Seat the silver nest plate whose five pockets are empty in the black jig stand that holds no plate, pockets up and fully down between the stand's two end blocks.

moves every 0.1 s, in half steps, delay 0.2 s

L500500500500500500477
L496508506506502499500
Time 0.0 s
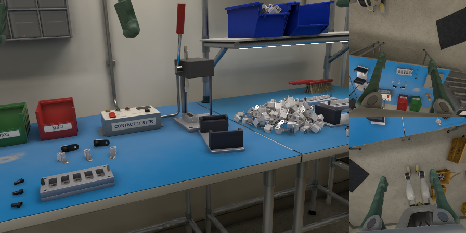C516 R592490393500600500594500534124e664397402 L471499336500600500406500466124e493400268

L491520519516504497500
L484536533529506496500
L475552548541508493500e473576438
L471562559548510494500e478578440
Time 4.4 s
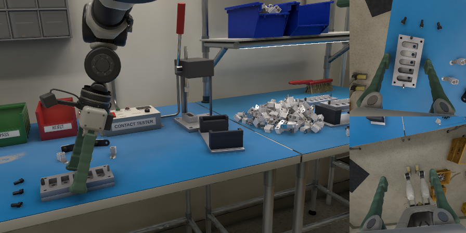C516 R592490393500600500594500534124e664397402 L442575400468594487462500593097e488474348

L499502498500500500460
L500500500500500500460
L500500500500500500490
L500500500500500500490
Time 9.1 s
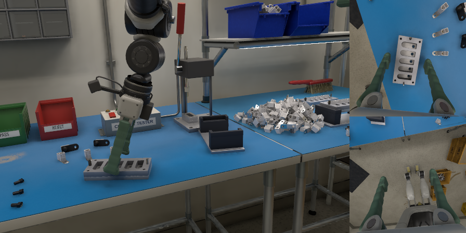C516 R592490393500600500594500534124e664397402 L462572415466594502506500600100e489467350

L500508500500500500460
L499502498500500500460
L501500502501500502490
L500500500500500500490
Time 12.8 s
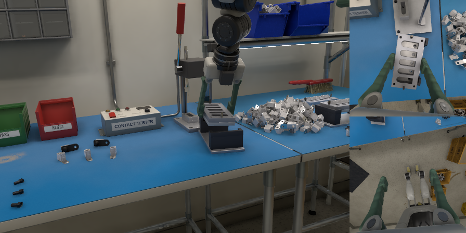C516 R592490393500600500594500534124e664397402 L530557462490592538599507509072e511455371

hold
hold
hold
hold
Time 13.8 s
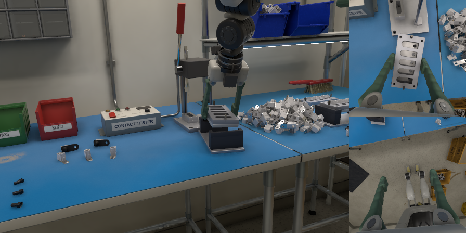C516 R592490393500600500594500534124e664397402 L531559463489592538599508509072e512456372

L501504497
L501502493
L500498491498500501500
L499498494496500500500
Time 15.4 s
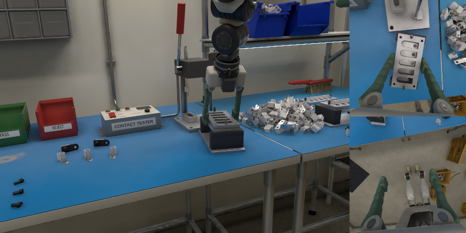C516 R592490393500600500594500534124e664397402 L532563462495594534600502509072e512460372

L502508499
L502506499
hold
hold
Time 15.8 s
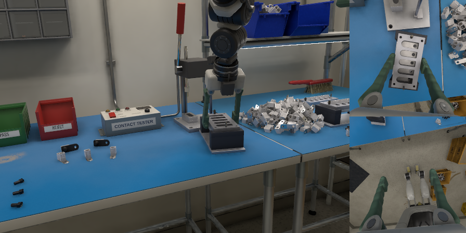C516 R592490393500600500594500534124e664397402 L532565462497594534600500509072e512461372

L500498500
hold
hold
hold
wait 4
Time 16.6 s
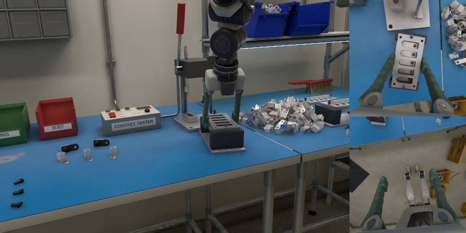C516 R592490393500600500594500534124e664397402 L532565462497594534600500509072e512461372

hold
L500500500500500500528
hold
hold
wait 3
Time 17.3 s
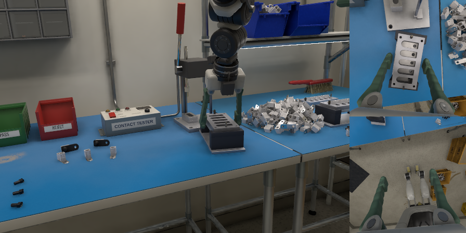C516 R592490393500600500594500534124e664397402 L532565462497594534600500509100e512461372

L499498498
L501492497
L501478497
L502456495
L503436488
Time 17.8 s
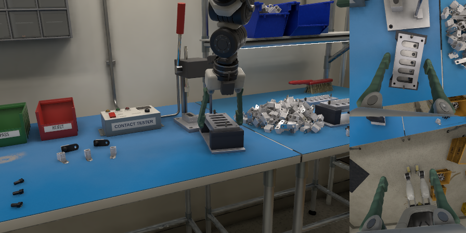C516 R592490393500600500594500534124e664397402 L532563462497594534600500509100e512459371

L506426478
L506424469499500498500
L508428464
L508438464
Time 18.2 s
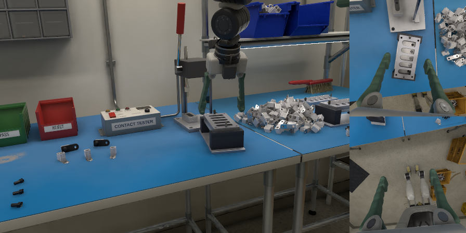C516 R592490393500600500594500534124e664397402 L533549458497594535600500509100e507450367

L506456473
L504476483
L501490493
L502498499
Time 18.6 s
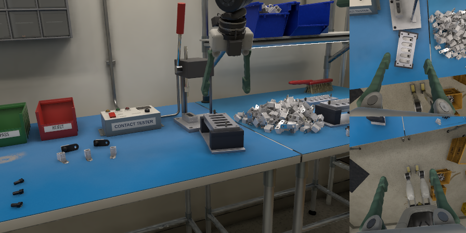C516 R592490393500600500594500534124e664397402 L534537451497594535600500509100e503444363

hold
hold
hold
hold
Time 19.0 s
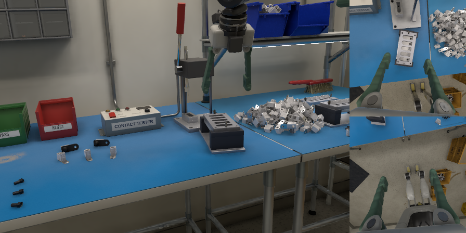C516 R592490393500600500594500534124e664397402 L534536451497594534600500509100e503444363

hold
hold
hold
hold
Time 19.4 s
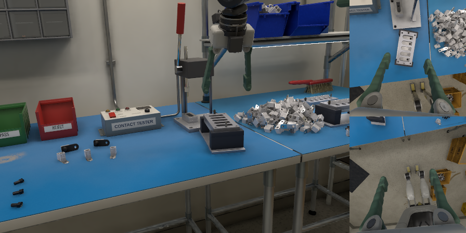C516 R592490393500600500594500534124e664397402 L534537451497594534600500509100e503444363

hold
hold
hold
hold
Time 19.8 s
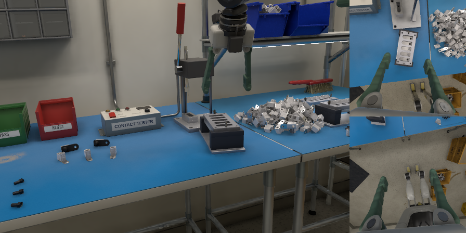C516 R592490393500600500594500534124e664397402 L534537451497594534600500509100e503444363

done
